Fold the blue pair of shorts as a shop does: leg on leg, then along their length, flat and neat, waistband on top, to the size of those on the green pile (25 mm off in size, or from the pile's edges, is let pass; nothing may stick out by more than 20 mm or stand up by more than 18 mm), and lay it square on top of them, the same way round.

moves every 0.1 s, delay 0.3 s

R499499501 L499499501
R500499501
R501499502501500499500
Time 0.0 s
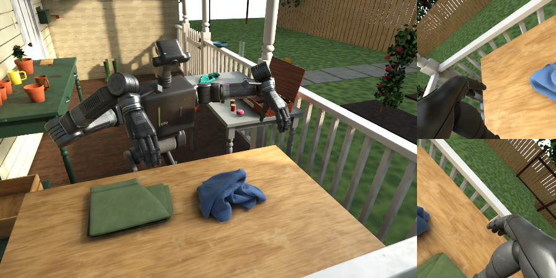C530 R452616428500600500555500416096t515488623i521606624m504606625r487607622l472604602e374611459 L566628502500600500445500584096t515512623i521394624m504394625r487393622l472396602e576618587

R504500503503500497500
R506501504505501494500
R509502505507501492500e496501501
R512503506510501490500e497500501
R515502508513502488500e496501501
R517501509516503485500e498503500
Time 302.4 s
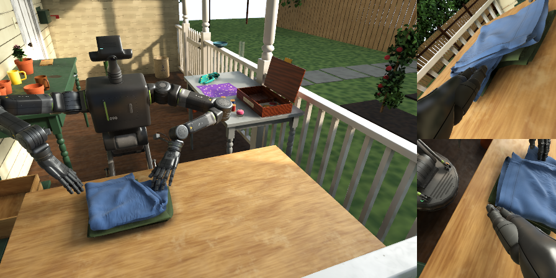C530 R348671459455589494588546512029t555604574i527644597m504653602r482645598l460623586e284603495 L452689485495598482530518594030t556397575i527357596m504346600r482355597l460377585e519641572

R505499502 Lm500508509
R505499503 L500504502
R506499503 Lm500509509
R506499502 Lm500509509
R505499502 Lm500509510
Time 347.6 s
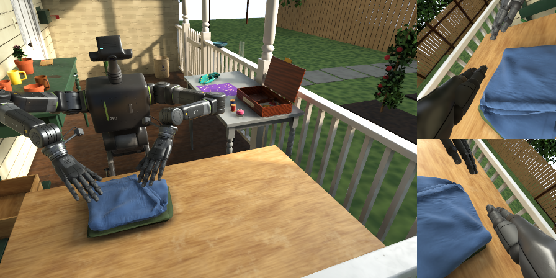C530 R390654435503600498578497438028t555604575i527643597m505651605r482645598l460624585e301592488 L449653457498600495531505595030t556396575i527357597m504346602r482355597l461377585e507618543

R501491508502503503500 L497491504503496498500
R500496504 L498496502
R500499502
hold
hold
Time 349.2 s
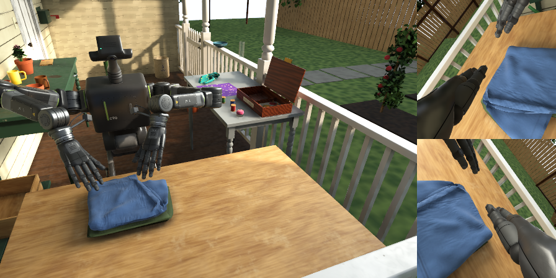C530 R391647441495600502574505433029t556604575i527643597m505651605r482645598l460624585e304586490 L447647460503600503522497598030t556396575i527357597m504346602r482355597l461377585e504612540

R513518503495507496500 L511525491491506504500e510521512
R513520503495507495500 L510527491490506504500
R512522503495507495500e507511492 L510527492489506504500
R511523503495507495500e508518489 L509528493489506504500
R510523503495507495500e508522488 L508528494489506504500
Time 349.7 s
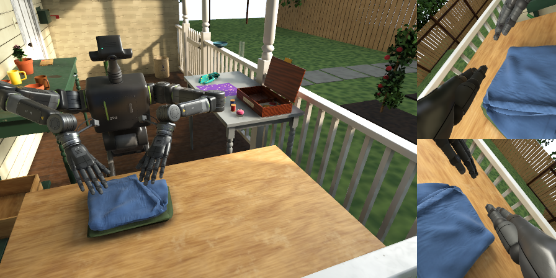C530 R396654441501600496567496426029t556604575i527643597m505651605r482645598l460624585e307588487 L451656455497599490530510595030t556396575i527357597m504346602r482355597l461377585e509621545

R509522502495507495500e508521489 L507528494490506504500
R508524502495507495500e508519490 L506528495490507504500
R507525502495507495500 L506529496490507504500
R506526502495507496500 L505529497490506504500
R505525501496506496500 L504529497492504504500
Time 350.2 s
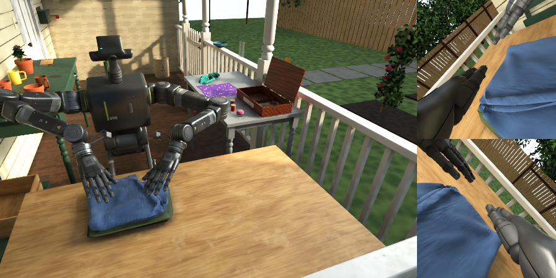C530 R402665441507599487558485420029t556604575i527643597m505651605r482645598l460624585e310596483 L455670451488596475538528588030t556396575i527357597m504346602r482355597l461377585e512631550

R504526501497505498500 L503528497495503502500
R503525501499504499500e510516494 L501525498497502501500
R502520501 L500519499
R501513501500501500500 L500513500
R499507501 L500507500
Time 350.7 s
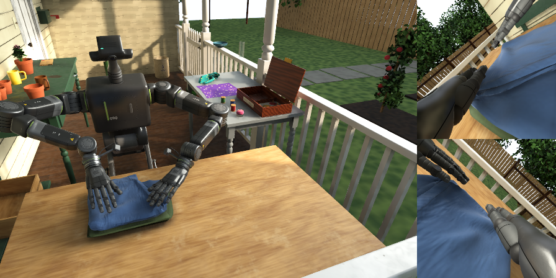C530 R405679441512597479547476415029t556604575i527643597m505651605r482645598l460624585e314607478 L457685448479590463544543579030t556396575i527357597m504346602r482355597l461377585e512641554

hold
R499499500
hold
hold
hold
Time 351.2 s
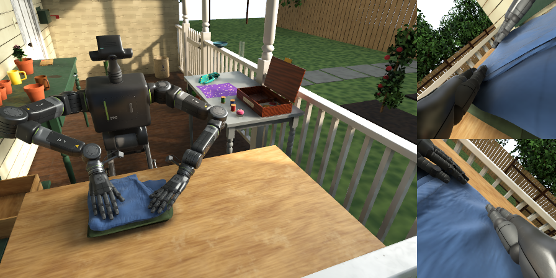C530 R406685441512597479545476414029t556604575i527643597m505651605r482645598l460624585e317611477 L458692447478590462544544578030t556396575i527357597m504346602r482355597l461377585e511644554

R499499500 L498498501
R498499500
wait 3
L499500501
L499503501
L499505500
L499506500
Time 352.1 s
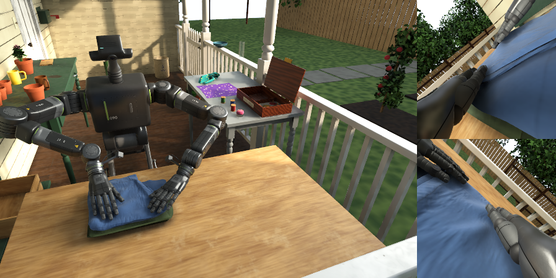C530 R406686441512597479546476414029t556604575i527643597m505651605r482645598l460624585e316611477 L457691447479590462544544578030t556396575i527357597m504346602r482355597l461377585e511644554

L499506501
L500507501
L500507501
L499508501
L499509501
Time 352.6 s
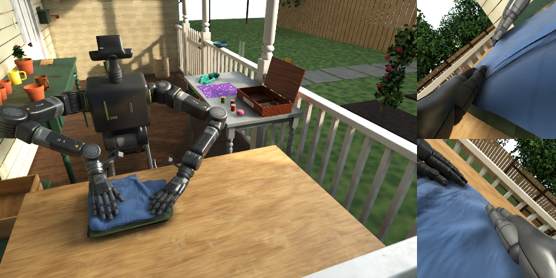C530 R406685441512597479545476414029t556604575i527643597m505651605r482645598l460624585e316611477 L457694447478590461544545578030t555396575i527356596m505346602r482355597l461377585e510646553

L500511501t500500501m499502501r500502502
L500512501i500502503
L500512502i500503503m499502502r500503503
L500513502t499501503i500504504r500503504
L500513501t501502503m500502503r500504505
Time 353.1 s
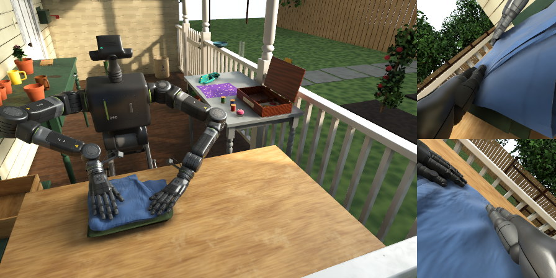C530 R406685441512597479545476414029t556604575i527643597m505651605r482645598l460624585e317611477 L457695447477589459543547577030t556395573i527355595m505346601r482353595l461377585e510647554

L500514502i500504505
Lt501503503i500504505r500505505
Lt502503504i500505506r500504504
Lt501503504m500502503r500503503
Lt501504505i499506506
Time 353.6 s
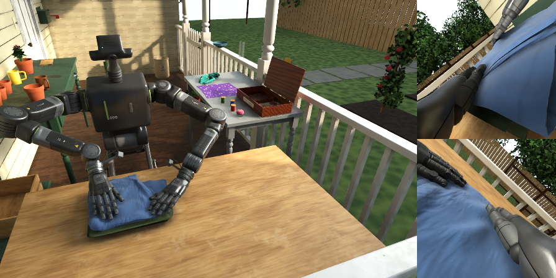C530 R406685441512597479545476414029t556604575i527643597m505651605r482645598l460624585e317611477 L457696447476588459543547577029t555395572i527355594m504346601r482355597l461377585e510648554

R499500500 Lt501504505i499506506r500501502
R499504499500501500500 L501515502t502504505i499506506r500501501
R500507499 L501516502i499506507r500500501
R500508500 Lt502503505
R500507500m499503495 Lt502504505r500500501
